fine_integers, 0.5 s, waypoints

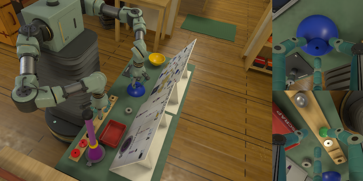R 456 -298 63, 0 0 -100, -50 86 0, 45, tips 0 -31 147, 26 15 147, -27 15 147. L 542 -9 63, 0 0 -100, 0 -100 0, 53, tips 0 35 146, 30 -17 147, -30 -17 146. Base. Camera 810 -808 915, -21 64 -74, 92 38 7
45556,-29799,6306,-8196,30327,-15,4533,0,-3062,14660,2648,1529,14674,-2668,1538,14673,54234,-880,6294,-31407,-13,-3,5325,0,3460,14636,3003,-1734,14652,-3005,-1714,14640,0,0,0

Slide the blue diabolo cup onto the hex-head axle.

44923,-43142,5691,-8189,30324,20,4925,0,-3276,14662,2806,1635,14674,-2732,1559,14670,54292,-770,5886,-31446,-12,-20,3963,0,2727,14633,2347,-1390,14650,-2348,-1370,14638,2,-8,-2
